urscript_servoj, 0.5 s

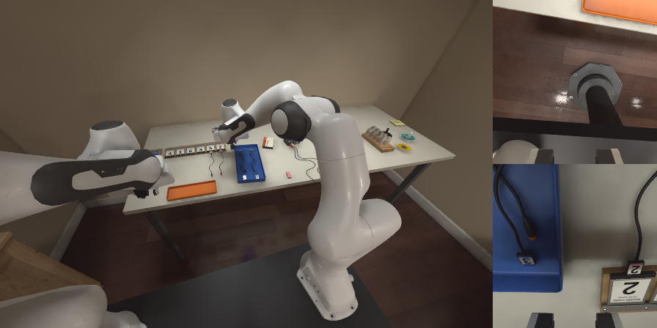R joints 4 40 12 92 -21 38 37, 775 -180 90, 24 -3 -97, 15 99 0, 30. L joints 3 -28 22 156 13 51 -160, 395 203 204, 0 0 -100, 9 -100 0, 30. Camera -84 -23 720, 70 -20 -68, -28 -96 0
servoj([0.0779, 0.6998, 0.2108, 1.5991, -0.3669, 0.6568, 0.6419]) # right
rq_move(159) # right
servoj([0.0610, -0.4933, 0.3867, 2.7187, 0.2288, 0.8970, -2.7937]) # left
rq_move(159) # left

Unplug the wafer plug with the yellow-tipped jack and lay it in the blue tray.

servoj([0.2299, 0.9305, 0.2472, 1.1980, -0.3263, 0.9149, 0.6270]) # right
servoj([0.0607, -0.4921, 0.3864, 2.7181, 0.2285, 0.8967, -2.7940]) # left
